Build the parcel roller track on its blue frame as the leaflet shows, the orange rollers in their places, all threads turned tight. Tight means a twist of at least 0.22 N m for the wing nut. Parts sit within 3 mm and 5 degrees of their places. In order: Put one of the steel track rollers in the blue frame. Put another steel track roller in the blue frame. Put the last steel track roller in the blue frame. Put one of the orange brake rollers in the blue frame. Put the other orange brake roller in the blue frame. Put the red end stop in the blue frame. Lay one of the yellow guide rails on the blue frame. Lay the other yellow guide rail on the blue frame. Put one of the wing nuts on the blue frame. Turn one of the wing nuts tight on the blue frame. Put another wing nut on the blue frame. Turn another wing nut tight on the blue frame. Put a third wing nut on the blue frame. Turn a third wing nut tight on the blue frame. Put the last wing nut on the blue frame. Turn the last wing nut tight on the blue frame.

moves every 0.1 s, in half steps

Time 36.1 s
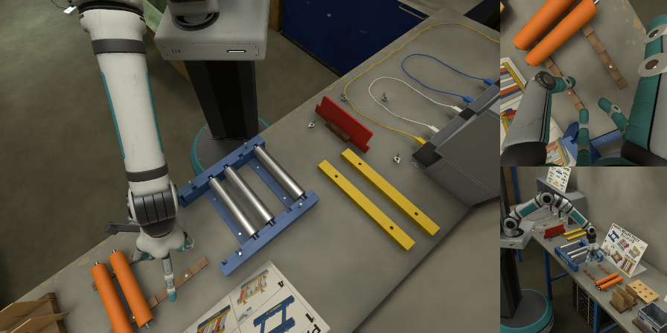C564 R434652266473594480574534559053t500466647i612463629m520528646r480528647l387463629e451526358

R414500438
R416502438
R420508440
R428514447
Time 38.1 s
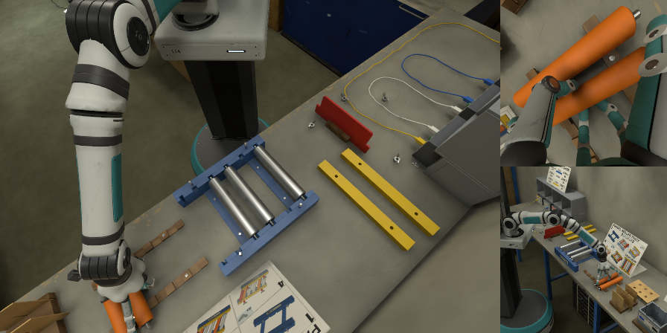C564 R406674246473594479573534559040t500473648i612463629m516523648r484523648l387463629e436560344

Rt500507496i499501502m497496497r503495497l501501501
Rt500515491i496501504m494491493r506490493l504501503
Rt500522487i494502505m492487490r508487490l506502505
Rt500520489i494502505m493487492l506502505
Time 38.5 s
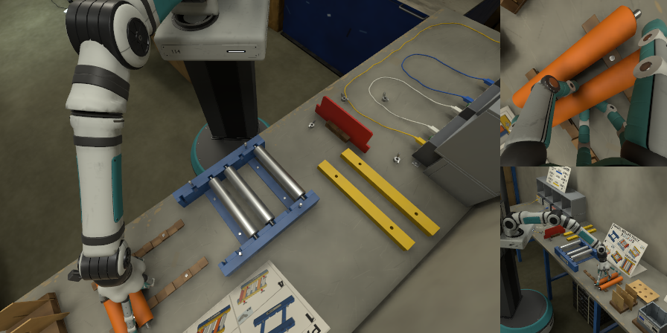C564 R406674246473594479573534559037t500475646i608465633m514523646r486522646l392465633e436561344

R500494502t500520490i494502505m492485493r508485492l506502505
Ri494502505m493485493l506502505
Ri494502504l506502504
Ri494502504r507484493l506502504
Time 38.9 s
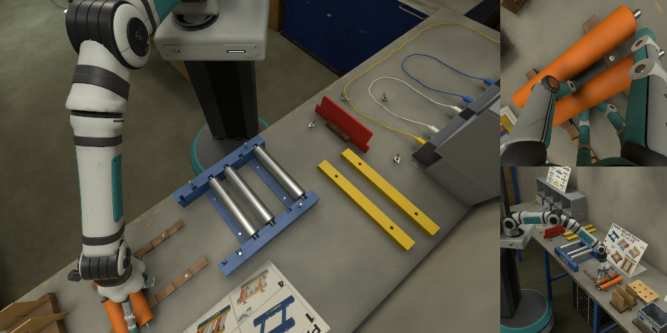C564 R406674246473594479573534559037t500475646i601467639m515523646r486522646l399467639e436560344

Ri494502504l506502504
Ri493502504l507502504
R500480502
R500458502i495502503m494484493l504502502
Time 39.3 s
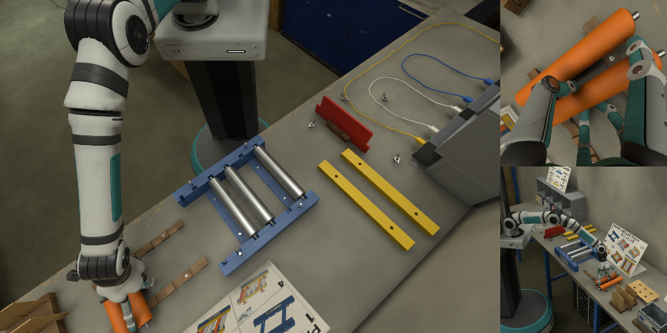C564 R406672245473594479573534559037t500475646i594469643m515523646r486522646l406469643e436560345

R504434506500500498500i496502502r506484492l504502502
R513416515504500494500
R532416528509500491500l504501502
R557434546511500487500i498500501r506484492
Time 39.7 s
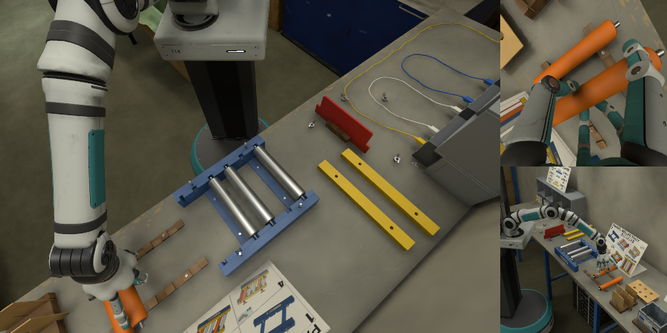C564 R412656250478596482575528560037t500474647i590471645m515522646r486522646l410471645e437547348

R574456562513500485500
R581472566513500485500
R585486568513500485500
R585494570511500487500
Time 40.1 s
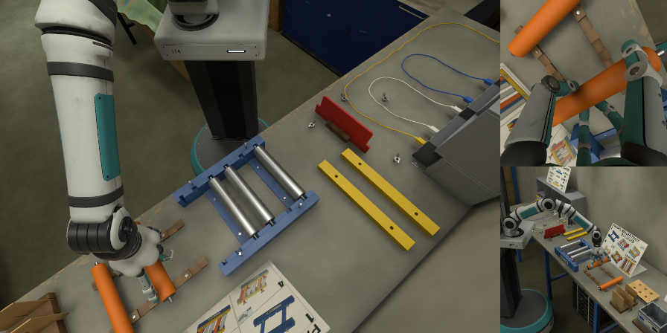C564 R430652264489599491577515562037t500474647i589471645m515522646r486522646l411471645e442534354

R585496570511500487500
R585496570511500487500m495484492r505483492
R585498570511500487500
R585500570513500485500
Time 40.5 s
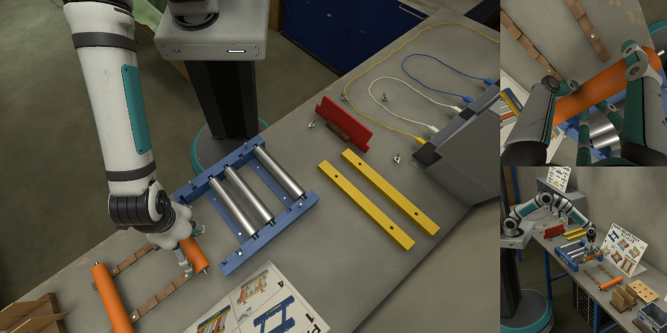C564 R449652279498600498578503562036t500474647i589471645m515522646r485522646l411471645e449525359

R583504568513500485500
R580510564511500487500
R560520551509500489500
R528532526507500490500
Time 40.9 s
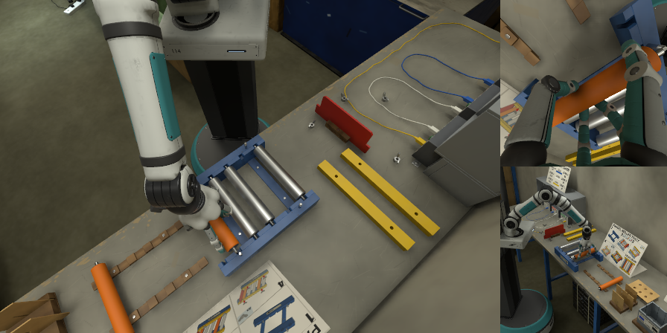C564 R464656291506600505578492562036t500474647i589471645m515522646r485522646l411471645e454522362

R503532508
Rm496484493r504483492
R498498502
hold
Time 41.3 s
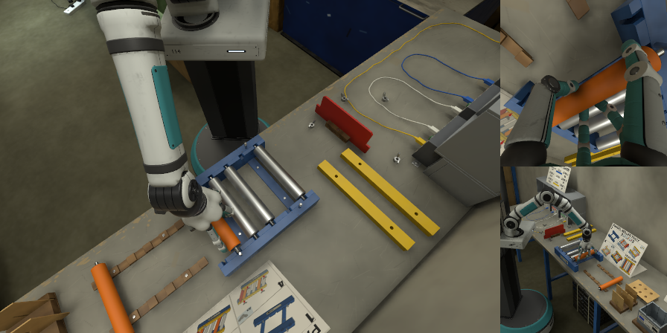C564 R464659291508599506578490562036t500474647i589471645m515521646r485521646l411471645e454525359

hold
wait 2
R498498500
hold
hold
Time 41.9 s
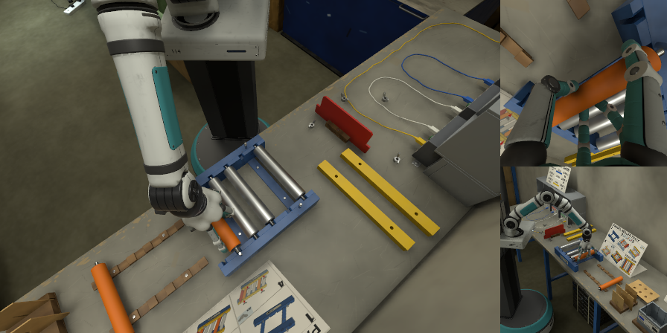C564 R464660291508599506578490562036t500474647i589471645m515521646r485521646l411471645e454525359

hold
R498498504t500521489m497484494r503483493
R498502506
R498510504
R498514502
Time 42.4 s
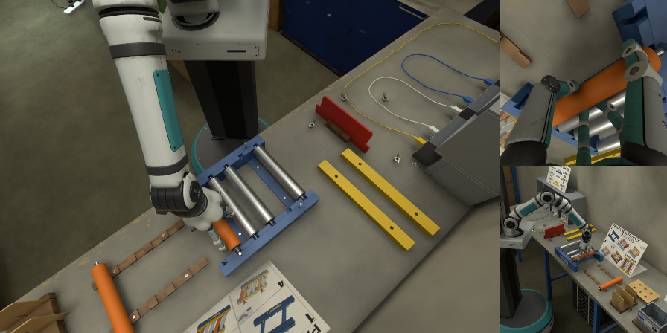C564 R464662291508599506578490562037t500474647i589471645m515521646r485521646l411471645e454526359

R498516502
R498514502
R498512502
R498512502
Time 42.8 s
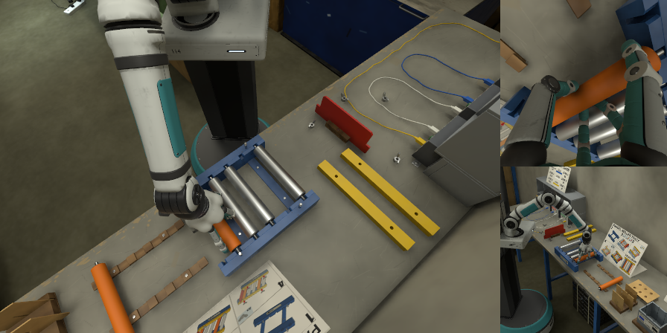C564 R464666291508599506578490562037t500474647i589471645m515521646r485521646l411471645e454529357

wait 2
R500496502
hold
Rm497484493r502483493
hold
R498498502t500511495m498492497r502492497
R498496502t500501500m500500501r501500500
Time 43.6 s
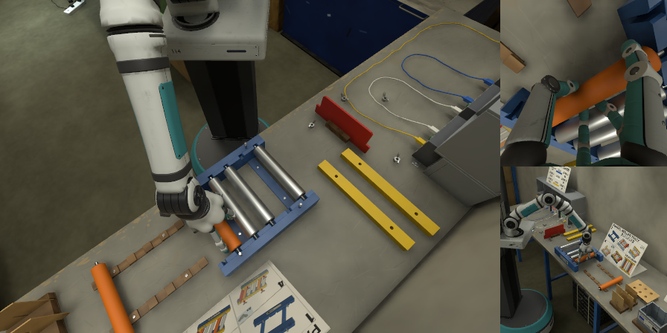C564 R464667291508599506578490562037t500473647i589471645m515521646r485521646l411471645e454529356

Rt500499500m501500500r500501500
R498494502m501500500r499500500
Rt500500499m501500499r499500499
Rt500500499m501500499r499500499
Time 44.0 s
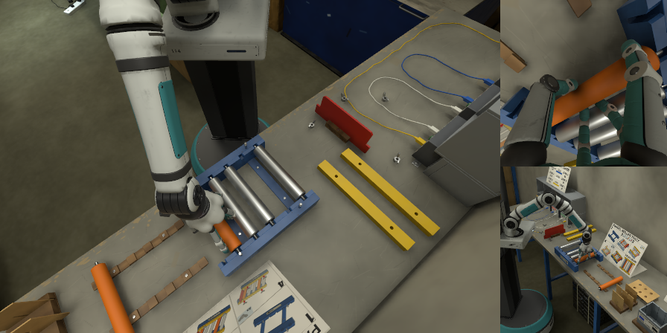C564 R464666291508599506578490562041t500471647i589471645m516523647r485523647l411471645e454529357

Rt500496499i502500499m503503499r496503499l498499499
Rt500494499i512496493m505505500r495505500l488496493
Ri515495491l482495489
Rt500498500i515495490m502502501r498502501l482495488
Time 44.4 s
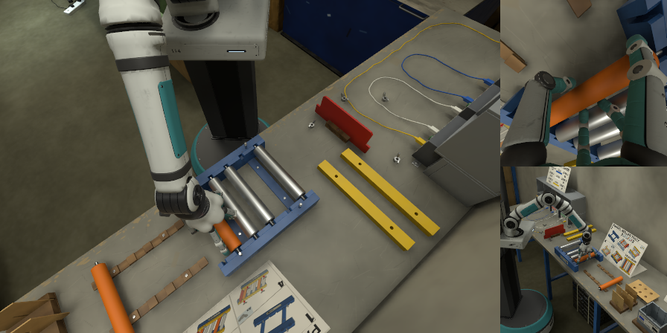C564 R464666291508599506578490562051t500466646i598468640m520527646r481527646l402468640e454529357

R496482502i512496491l488496491
R494460498t500501500i511497491l492498494
R485444489498500502500i513497490l491498493
R473440482498500504500t500499500l491498492
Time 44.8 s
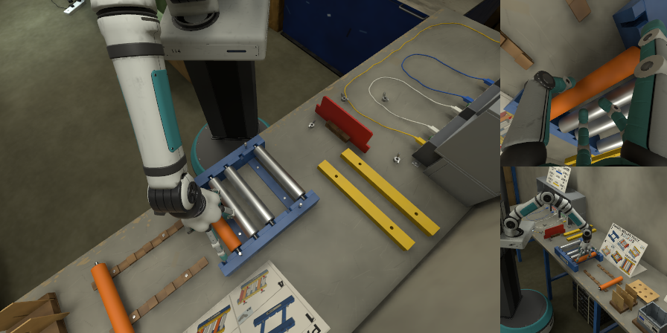C564 R462659290507600506578490562052t500466646i611464631m520528647r480527647l393465634e453525359

R452454466495500508500t500499500i502500498l494498495
R433472451491500511500
R424486442489500513500
R422492440489500513500
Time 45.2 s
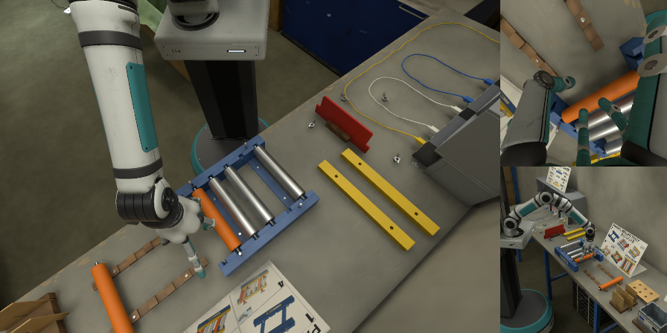C564 R450652280500600501578499562053t500465646i612464629m520527647r480527647l386463628e449526359

R422494440489500513500
R422498442489500513500
R420498442489500511500
R422498442489500511500
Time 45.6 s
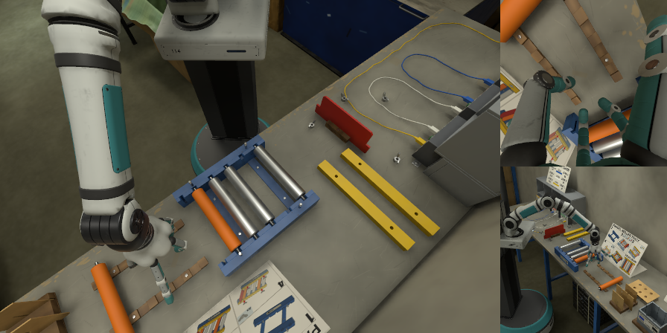C564 R432652266491599493578511562053t500465646i612464629m520527647r480527647l387463629e444532355

R422498442489500513500
R422500442489500513500
R422500442489500513500
R424502442487500515500
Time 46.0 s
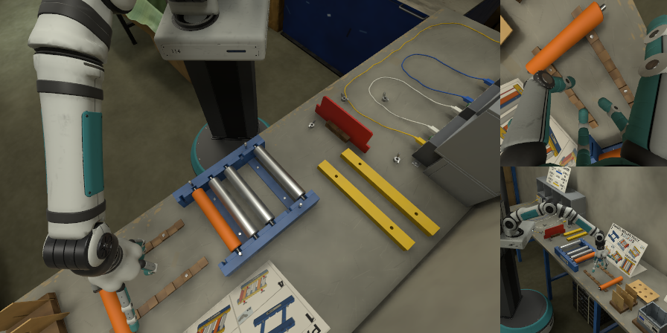C564 R415652253482597486576522561053t500465646i612464629m520527647r480527647l387463629e438542350

R428508443487500513500
R432514447491500509500
R450524464493500508500
R475532482494500506500
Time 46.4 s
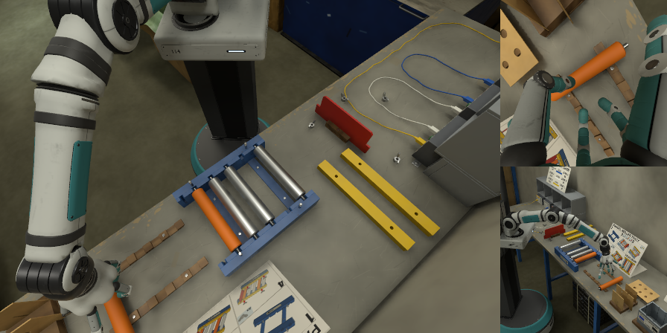C564 R401656241475595480574532559053t500465646i612464629m520527647r480527647l387463629e433555346

R492522495496500504500
hold
R500498502
hold
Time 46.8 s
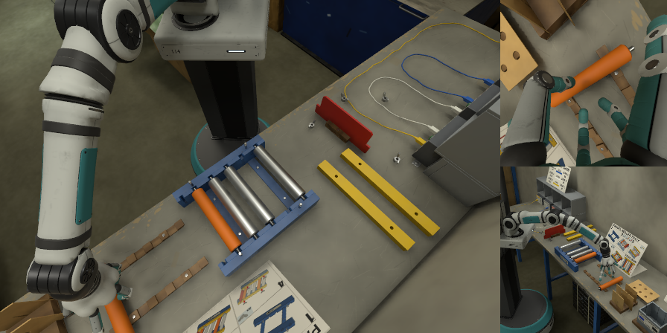C564 R400659240473594479574534558053t500465646i612464629m520527647r480527647l387463629e433558345

R498500502
R494516500
R488538495
R484552493
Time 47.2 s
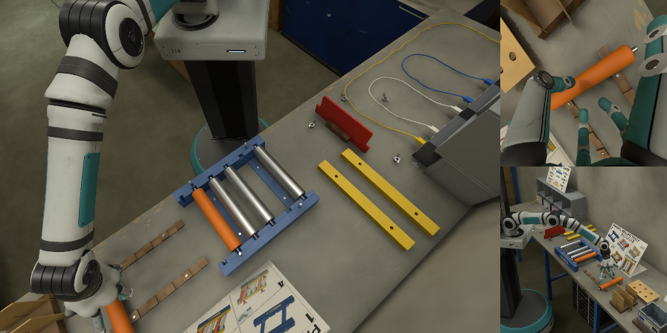C564 R399663240473594479574534558053t500465646i612464629m520527647r480527647l387463629e433562345

R485552491
R488544493
R490532495m499499500r501499500
R494516498t500504500m497496500r503496500
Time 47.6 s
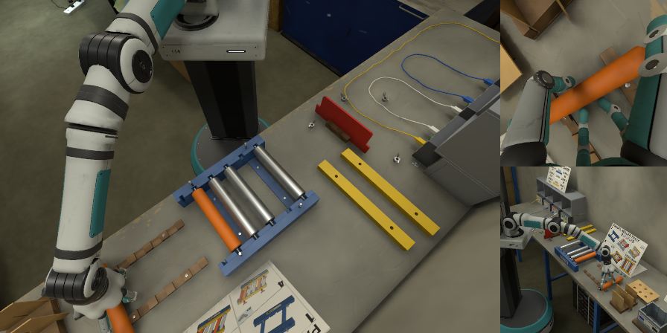C564 R396673237474594479574534558053t500465646i612464629m520527647r480527647l387463629e431575343

R498506500t500507500m495493500r505493500
Rt500510501m493491500r506492500
Rt500511500m493491499r507491499
R498498502t500502499m498498499r502498499
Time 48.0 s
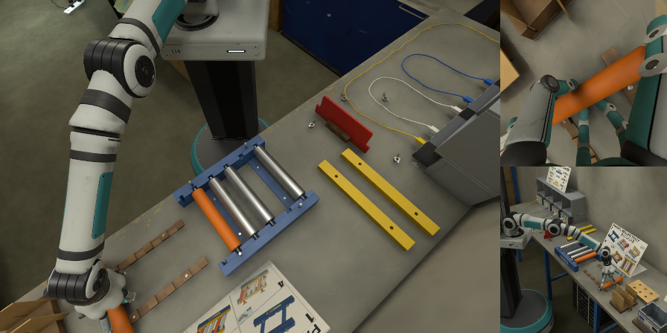C564 R396674237473594479574534558039t500472648i612464629m515522648r484522648l387463629e431577343

Rt500508494i498501502m495492495r505492495l503501502
Rt500515490i495501504m492487491r508487491l506502505
R500496502t500518490i494502505m491485491r509485491l506502505
R500476502t500519491i494502505m491485492l506502505
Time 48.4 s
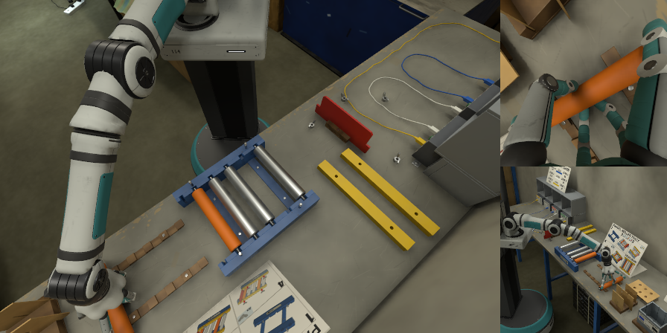C564 R396674237474594479574534558036t500473646i609465632m514521646r486521646l392465633e431577343

R500450504i494502505m492485492l506502505
R505424508500500498500i494502505l506502505
R517412517502500496500i494502504r508485493l506502504
R540418533504500494500i494502504l506502504
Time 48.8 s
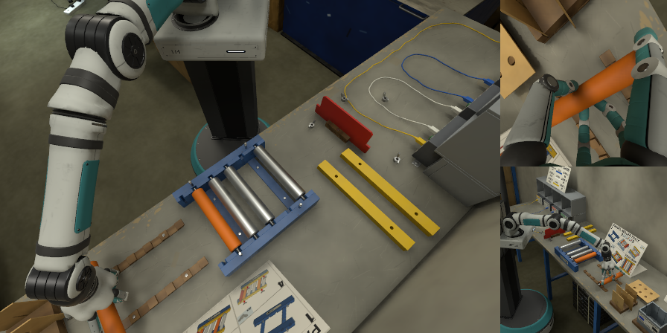C564 R397661238475595479574533559036t500473646i602467638m514521646r486521646l398467638e432563345

R564438551507500492500i493502504m493485492l506502504
R578460564509500491500i493502504r507485492l507502504
R581476568509500491500i493502504l506502503
R585488568507500492500i494502503
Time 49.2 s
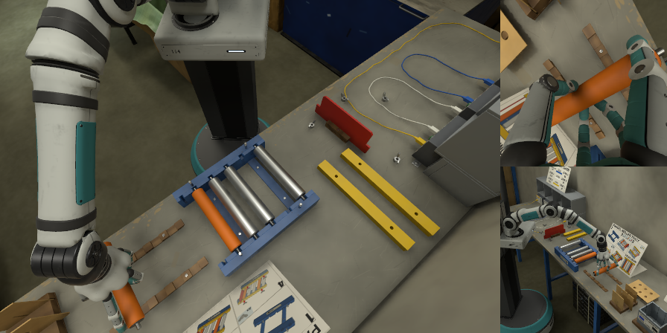C564 R413652251481597484576525560036t500473646i594470642m514521646r486521646l406469643e438542350

R585494568507500492500i495502503l504502502
R585496570507500492500
R583496570507500492500
R583496570507500492500
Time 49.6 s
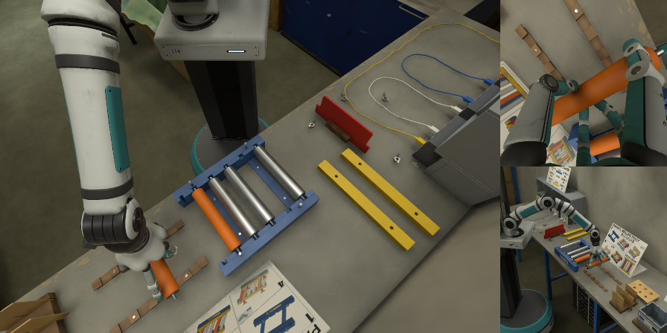C564 R432652266485598488577519561036t500473646i591470645m514521646r486521646l409470644e445530356

R583496568507500492500m494484492r506484492l502501501
R583496568507500492500
R583496568507500492500
R583496568507500492500
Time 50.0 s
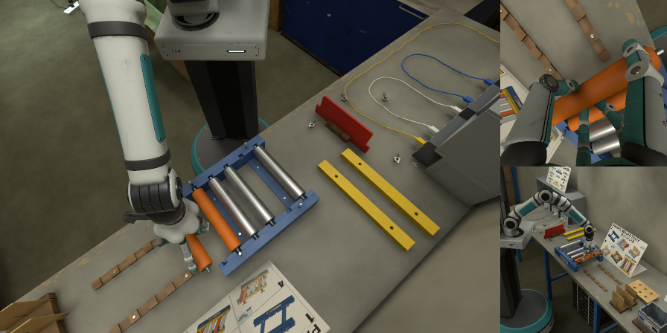C564 R450652280490599492578513562036t500473646i590470645m514521646r486520646l409470644e452522362

R583496568507500492500
R583496568507500492500
R583496568507500492500
R581496568507500492500
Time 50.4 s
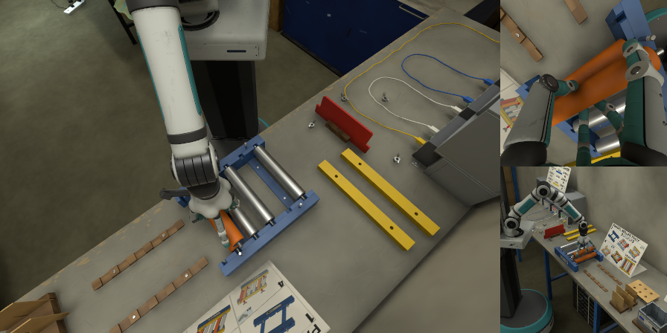C564 R469652295495600496578506562036t500472646i590470645m514521646r486520646l410470644e460516368

R581496568507500492500
R581498568507500490500t500519490m495484492r505484492
R583498568507500490500
R579504566507500492500
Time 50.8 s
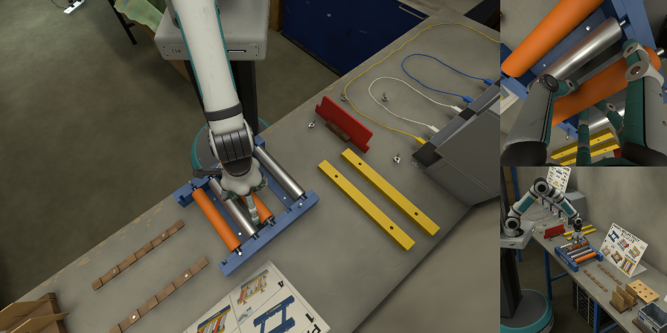C564 R488652310501600501578499562036t500472646i590470645m515520646r485520646l410470644e467513374

R576512562505500492500
R549524542504500494500
R519534519504500494500
R500526504
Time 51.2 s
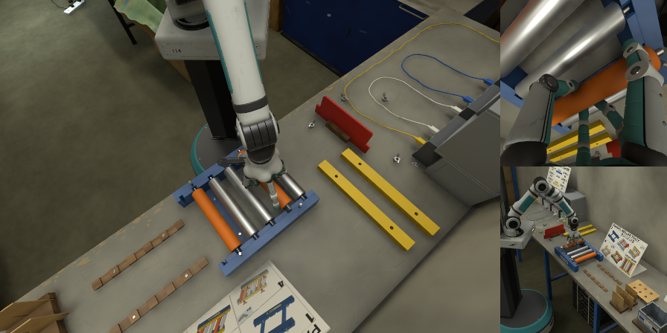C564 R499658319505600504578494562036t500472646i590470645m515520646r485520646l410470644e472514374

R496508500m496483493r504484492
hold
hold
R500498504
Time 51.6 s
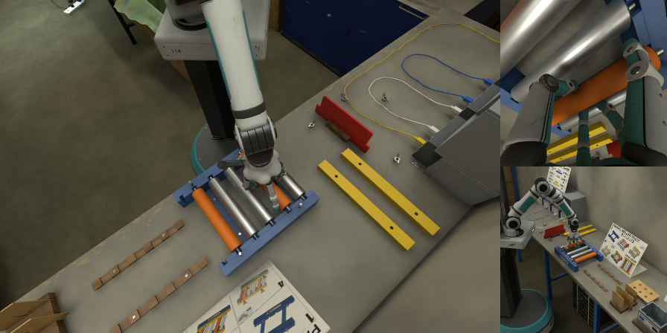C564 R499659319506600504578493562036t500472646i590470645m515520647r485520646l410470644e472515373

R500504506500498500500
R500510506
R498514504
R498516502
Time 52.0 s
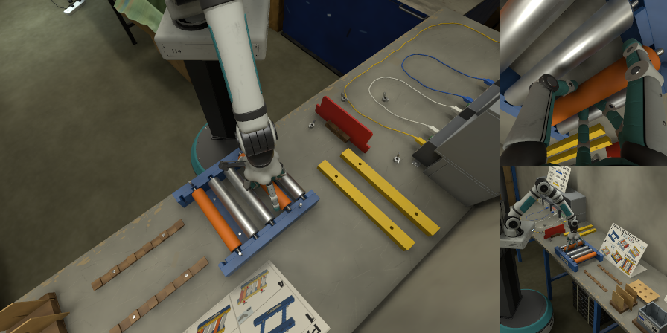C564 R499662319505600505578493563036t500472646i590470645m515520647r485520646l410470644e473516371

R498514500
R498514502
R498512502
R498506502
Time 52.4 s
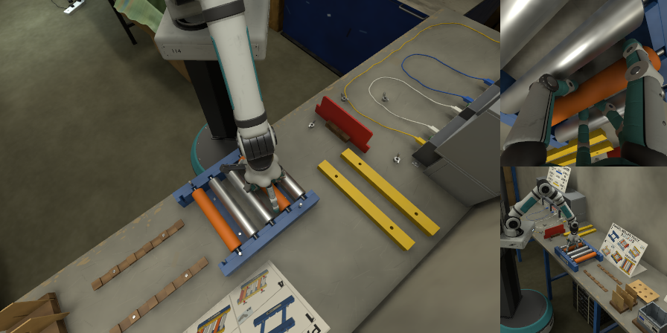C564 R499666319505600505578493563036t500472646i590470645m515520647r485520646l410470644e474519369

Rm497483493r503484493
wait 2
R498498502t500510496i499500500m498492497r502492497l501501500
R498496502t500499500i501500500m500499500r501500500l500500501
R498494502i501500500m501500500r500501500l500500501
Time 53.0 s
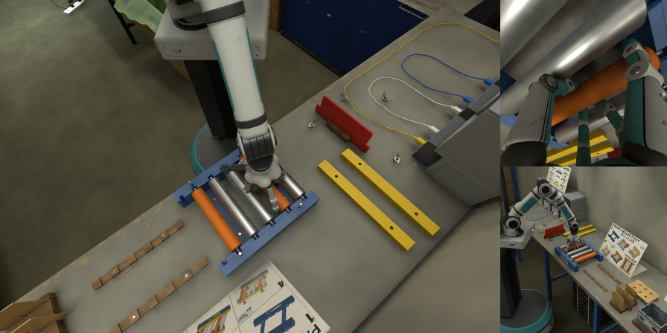C564 R499667319506600504578493563038t500471647i590470645m515521647r485521647l409469644e474519369

Ri500501500m501500500r499500500l500501500
Rt500500499i499501500m501500499r499500499l501501500
Rt500499499m501500499r499500499
Rt500495499i502500499m504504499r496504499l498500499
Rt500494500i510497495m505506499r495506499l490498494
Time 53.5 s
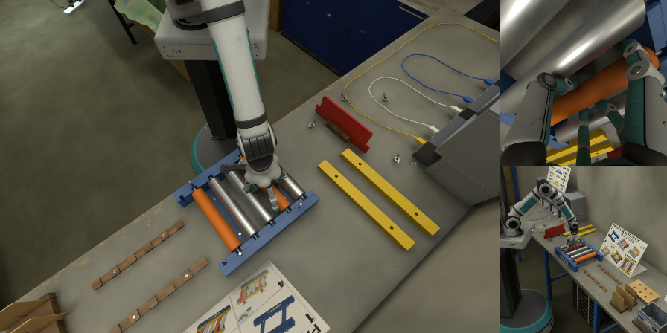C564 R499666319505600505578493563042t500470646i590470645m516523647r484522646l410469645e474519369

Rt500493501i514496492m505507500r495507500l488497493
R498490502t500493502i515495490m504506500r496506501l483496489
R496470502i512496491m503504501l486496490
R496446500498500500500t500495501i508498494m501501500r499501501l491498494
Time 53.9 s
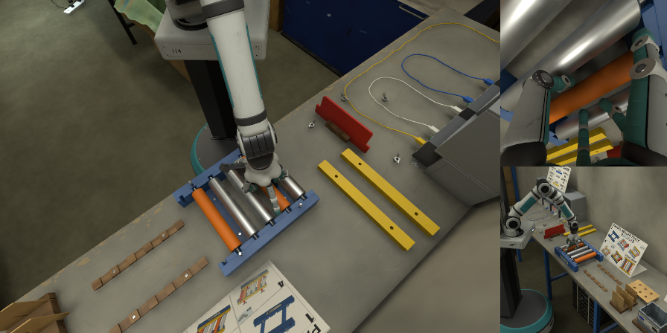C564 R499663319505600505578493563057t500463647i604466636m521529646r479529646l396466636e473517371

R498424502496500498500t500501500i509498493m499498500r501499500l491497492
R509414511494500496500t500504500m499498500
R526414528488500495500t500508500m497496500r503496500l498499498
R547424542482502493500t500509500m495494500r505493500
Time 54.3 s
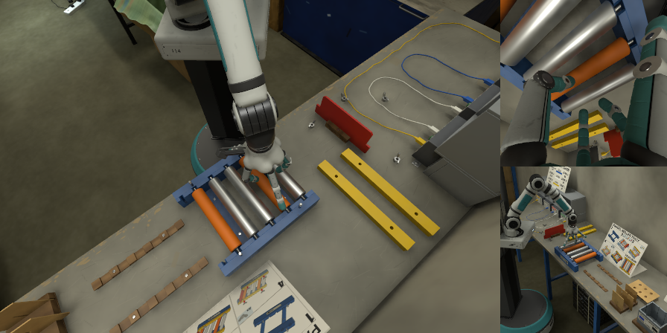C564 R502646321508600499578495563053t500466647i612464630m520528646r480528646l390464632e470506383

R564444557477502490500t500511499m494492500r506491500
R571466565473502488500t500511500m493491500r507491500
R575484570475502486500t500511500m493491500r507491500l499500499
R579492568483500487500t500504498m498497498r503497498
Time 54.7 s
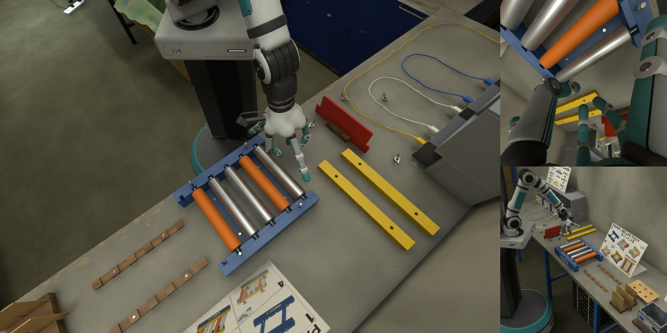C564 R517638334516597480578500562028t500479647i613464630m513518647r487518647l388463630e471498399

R579496568493498487500t500501500m500499500r501499500
R579498568501498490500t500502500m499498500r501498500
R579498568505498492500t500504499m498497499r502497499l499500499
R581498566504498494500t500500501m500500501r500499500l498499498
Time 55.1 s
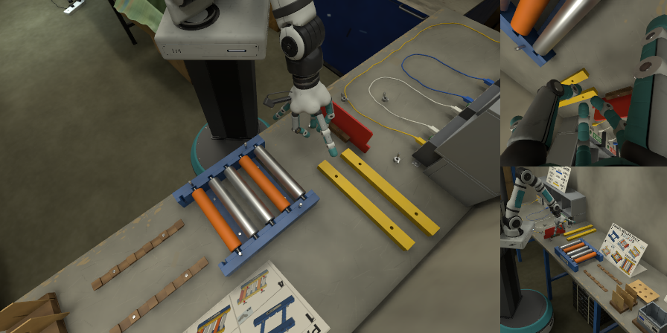C564 R535638348522595478578496563021t500482646i613464630m512516646r489515646l389464631e476497405

R581500566506498498500t500500501m499499500r501499500
R581500568t500504498i499500501m497497498r502497498l499500499
R581500568500500502500t500501500i500500499m499500500r500501501l499500499
R579502568496500504500m500500501r500500501l499500499
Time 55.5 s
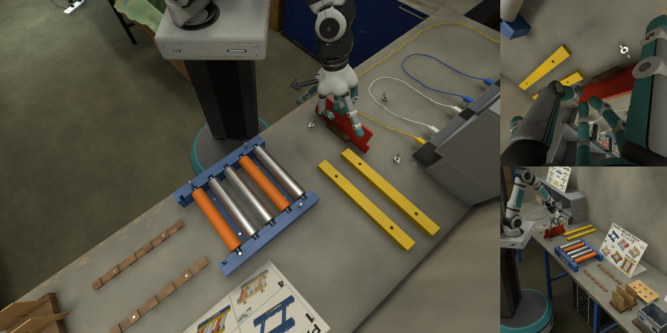C564 R554638363522595480577496563017t500485645i612464630m510514645r490513645l389464631e484499409

R575508566494502504500m501500501l497499497
R562518553492502501500i504499496l497499497
R534530531i504499496
R509532511498500498500
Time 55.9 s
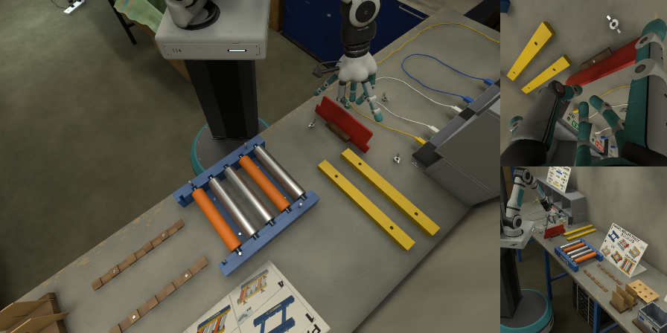C564 R567642374520595475578501563019t500483647i610465632m511514646r490514647l388464630e494504413

R500516502
hold
hold
hold
